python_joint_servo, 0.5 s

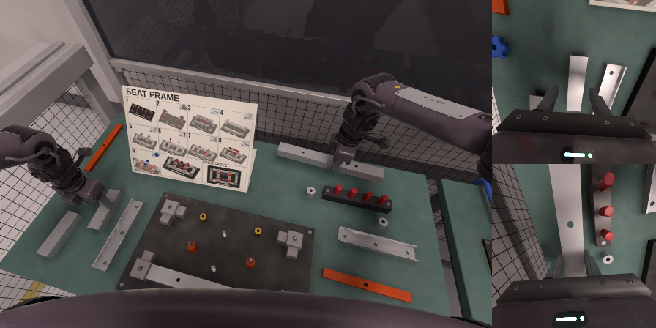R joints 79 33 -102 59 -69 0 44, 579 -267 72, 0 0 -100, -96 28 0, 36. L joints 87 71 -123 86 -54 1 -84, 418 470 43, 0 0 -100, -15 -99 0, 60. Torso joints 883. Base. Head 3 56. Camera 129 5 712, 56 2 -83, 4 -100 0
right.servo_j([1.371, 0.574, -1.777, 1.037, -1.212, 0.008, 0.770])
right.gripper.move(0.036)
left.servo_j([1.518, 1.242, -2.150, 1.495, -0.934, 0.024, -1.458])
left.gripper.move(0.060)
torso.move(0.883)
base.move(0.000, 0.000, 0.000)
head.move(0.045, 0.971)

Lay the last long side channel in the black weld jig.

right.servo_j([1.393, 0.767, -1.761, 1.556, -1.250, -0.127, 1.053])
right.gripper.move(0.000)
left.servo_j([1.519, 1.241, -2.150, 1.494, -0.935, 0.025, -1.458])
